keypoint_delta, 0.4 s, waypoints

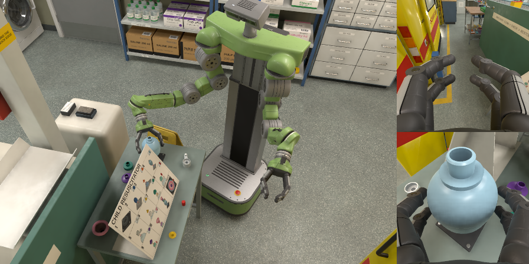R -245 1279 1055, 33 53 -79, -92 0 -39, 107, tips 19 -62 146, 18 61 147, -18 62 147, -18 -62 147. L 280 1027 613, -35 27 -90, -93 0 36, 24, tips 18 20 147, 18 -20 147, -18 -20 147, -18 20 147. Base. Camera 1392, 0 74 67, 100 0 0

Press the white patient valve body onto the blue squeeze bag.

R499486499505500502497499499t500500500i500500500m500500500r500500500 L501501500483510512502510500t500508500i500491500m500492500r500508500 B500500500
